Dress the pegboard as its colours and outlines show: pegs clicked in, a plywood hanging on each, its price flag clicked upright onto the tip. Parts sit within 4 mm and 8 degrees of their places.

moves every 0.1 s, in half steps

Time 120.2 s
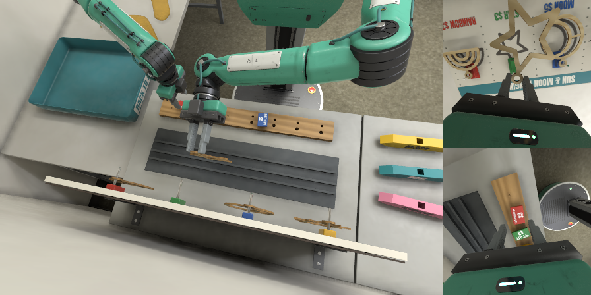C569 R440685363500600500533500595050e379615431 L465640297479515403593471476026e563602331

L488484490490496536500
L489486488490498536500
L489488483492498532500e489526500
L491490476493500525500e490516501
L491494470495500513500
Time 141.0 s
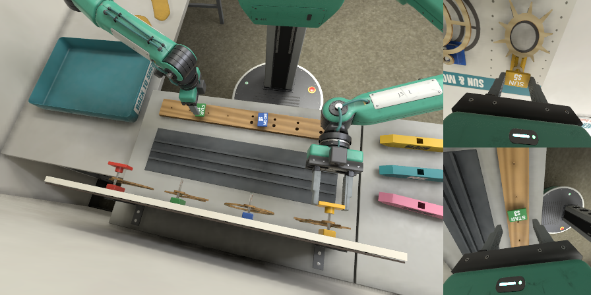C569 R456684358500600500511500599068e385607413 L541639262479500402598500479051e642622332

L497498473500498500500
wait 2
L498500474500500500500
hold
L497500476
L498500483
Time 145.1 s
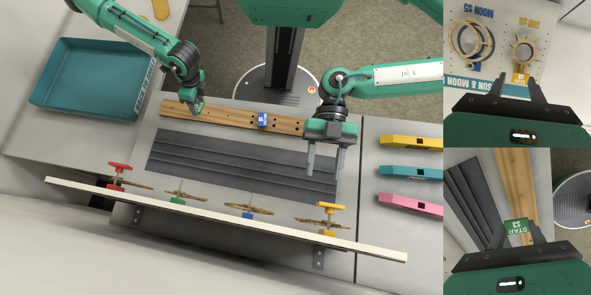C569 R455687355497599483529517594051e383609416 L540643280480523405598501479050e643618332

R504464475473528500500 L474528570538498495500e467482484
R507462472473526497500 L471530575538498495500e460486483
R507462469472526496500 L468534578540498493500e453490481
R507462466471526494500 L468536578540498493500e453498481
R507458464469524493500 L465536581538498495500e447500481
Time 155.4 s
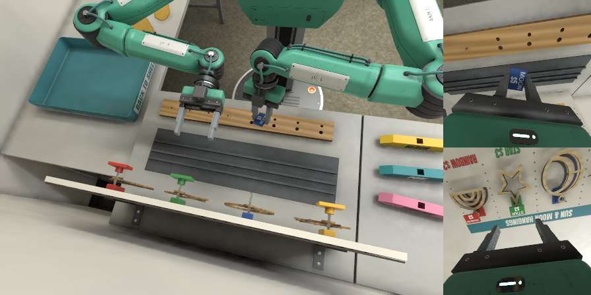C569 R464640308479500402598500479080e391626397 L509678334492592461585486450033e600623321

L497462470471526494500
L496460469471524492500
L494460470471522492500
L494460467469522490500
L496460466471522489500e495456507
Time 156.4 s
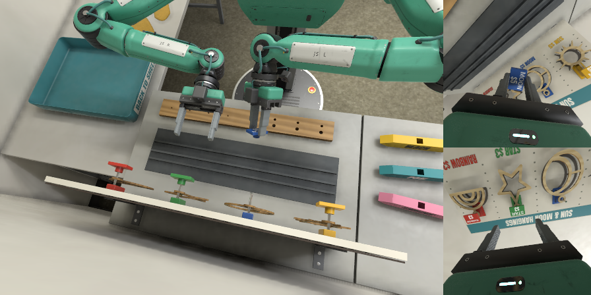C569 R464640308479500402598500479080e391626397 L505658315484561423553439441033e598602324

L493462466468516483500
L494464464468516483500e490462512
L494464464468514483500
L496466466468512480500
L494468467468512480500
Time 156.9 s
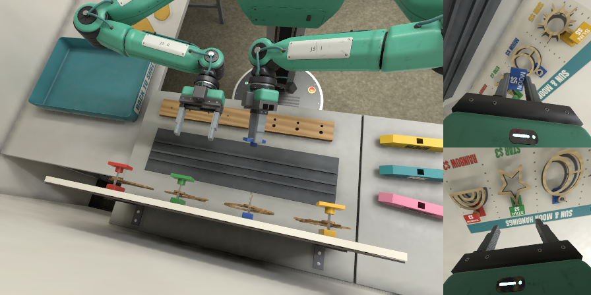C569 R464640308479500402598500479080e391626397 L503649305481540410533416456033e595592327

L494470467468510480500
L496470469468508480500
L496474471468508480500
L496474471467506479500e475476512
L497478473467504479500e468478513
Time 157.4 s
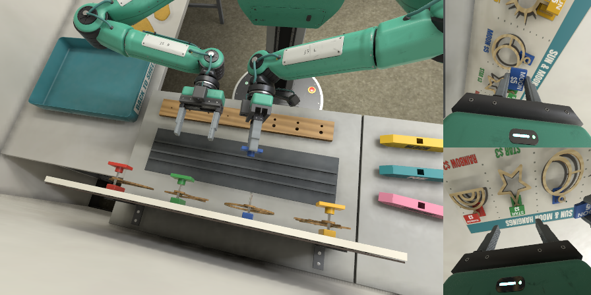C569 R464640308479500402598500479080e391626397 L501642296480515403513403482033e590586330

L495480474470504479500
L496484469472502482500
L494486464478500485500
L495490462488500492500
L496496466
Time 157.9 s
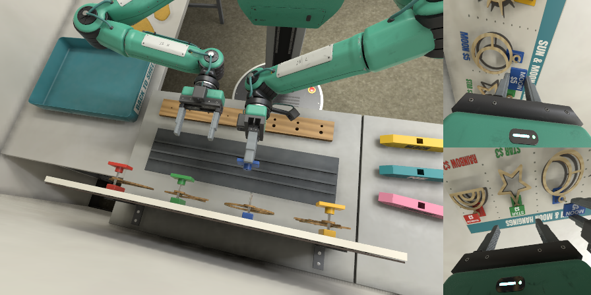C569 R464640308479500402598500479080e391626397 L498639287479500402500400500033e584583332

L499498482
L502498496
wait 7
R504498502
hold
R504498502
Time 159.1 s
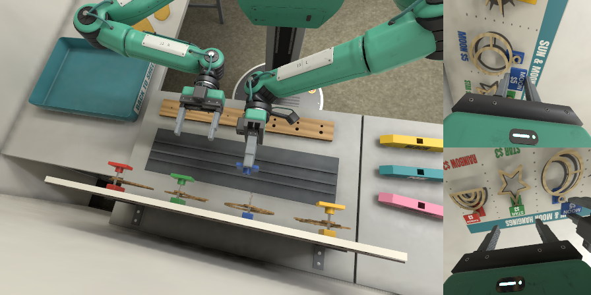C569 R464640308479500402598500479080e391626396 L498639285479500402500400500033e585584331

hold
hold
L513498488e508496500
L521498473
L521498467501500499500
L516498467
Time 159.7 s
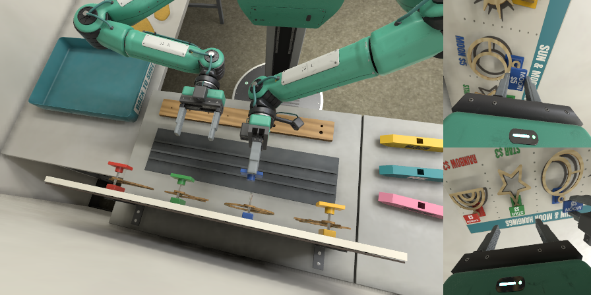C569 R464640308479500402598500479080e391626396 L501639280479500402500400500033e587584331

L507496469
L501498475
L498498477
L497498479e503518492
L499498487
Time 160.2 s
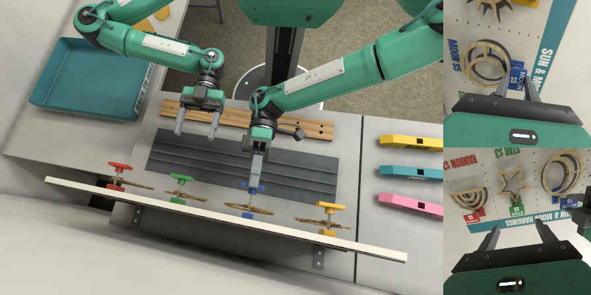C569 R464640308479500402598500479080e391626396 L501639273479501402499400499033e589586330

hold
hold
hold
hold
L503496494
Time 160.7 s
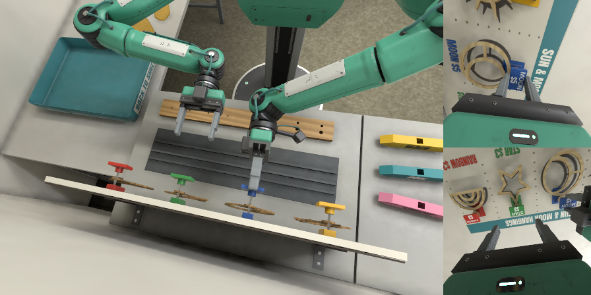C569 R464640308479500402598500479080e391626396 L501639272479501402499400499033e589587330

L500498489
L501498486
L501498483
L500498476
L498498472
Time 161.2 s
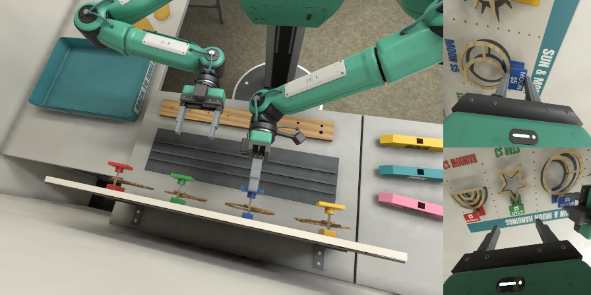C569 R465639309479500402598500479080e391626396 L500639271479501402499400499033e589587329

L497498470
hold
hold
L501498480
L503498492
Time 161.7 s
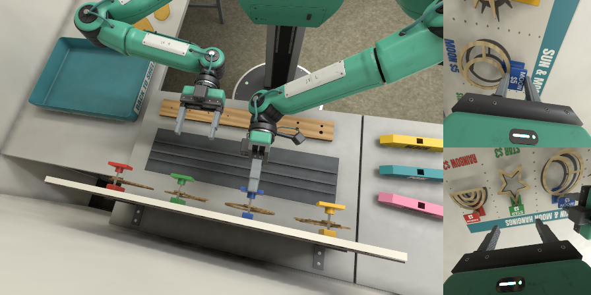C569 R464640308479500402598500479080e391626396 L500639271479501402499400499033e589588329

L506498500
L507498507
Le497496503
hold
L504498507
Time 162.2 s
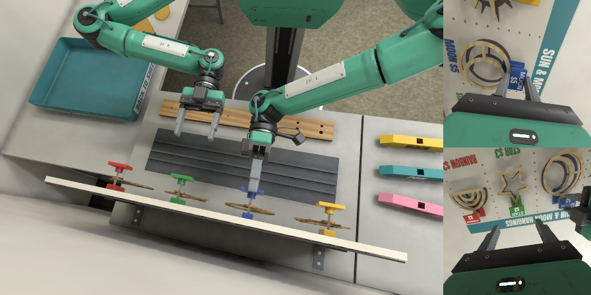C569 R464640308479500402598500479080e391626396 L500639271478500402500400500033e590587330

hold
L505498509500498500516
hold
L504498504500500500500
L503498500
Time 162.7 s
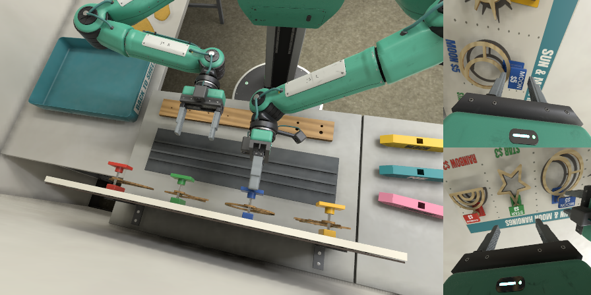C569 R465640308479500402598500479080e391626396 L501639272479500402499400500049e590587330

L504498504
L507498526
L512498551500500500531
L519498580e500486506
L523496599e494482508
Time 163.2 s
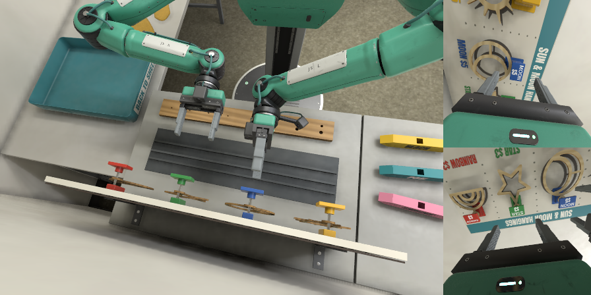C569 R464640308479500402598500479080e391626396 L504639284479501402499400500080e591585330

L522498604e494488505
L523500599e490494504
L520498582e487496504
L514498560e489498502
L510498532e493502501
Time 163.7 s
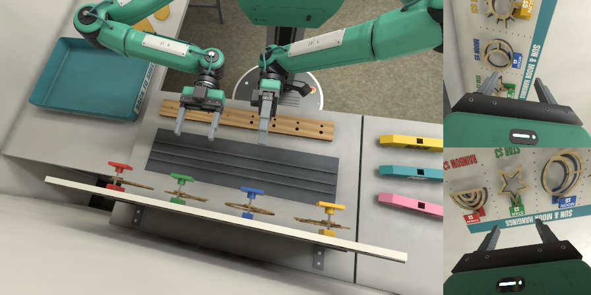C569 R464640308479500402598500479080e391626396 L508639305479501402499400500080e588582332

L505498512
hold
hold
hold
hold
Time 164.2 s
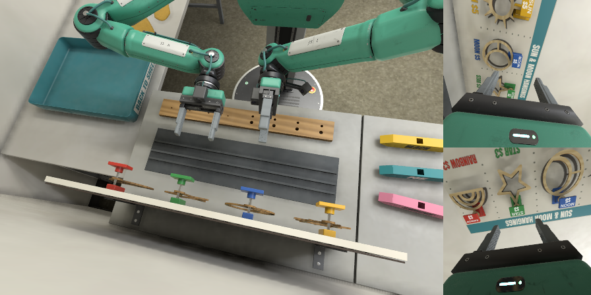C569 R464640308479500402598500479080e391626396 L508639306479501402499400500080e588582332

hold
hold
hold
hold
hold
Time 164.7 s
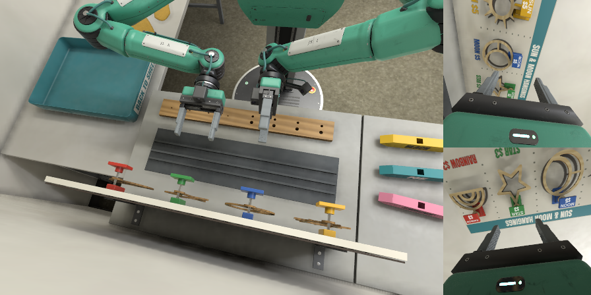C569 R464640308479500402598500479080e391626396 L508639306479501402499400500080e588582332

done
